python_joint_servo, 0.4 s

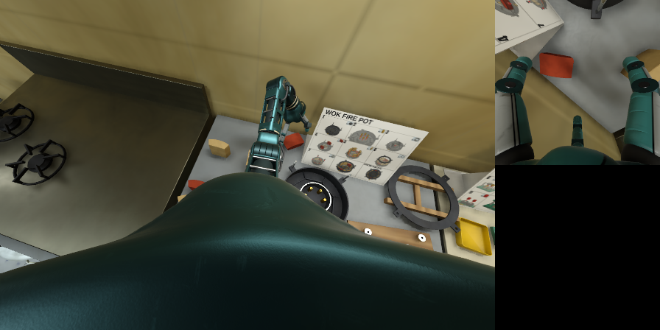R joints 13 41 62 -43 -93 -111, 566 -198 185, -6 -6 -100, 0 100 -6, 148, tips 0 -84 153, 73 42 153, -73 42 153. Torso joints 785. Base. Camera 89 -1 857, 41 -1 -91, -2 -100 0
arm.servo_j([0.224, 0.718, 1.083, -0.749, -1.632, -1.935])
arm.gripper.move(0.148)
arm.move_thumb(0.000, -0.084, 0.153)
arm.move_index(0.073, 0.042, 0.153)
arm.move_middle(-0.073, 0.042, 0.153)
torso.move(0.785)
base.move(0.000, 0.000, 0.000)

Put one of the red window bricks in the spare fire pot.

arm.servo_j([0.250, 0.671, 1.176, -0.707, -1.561, -2.103])
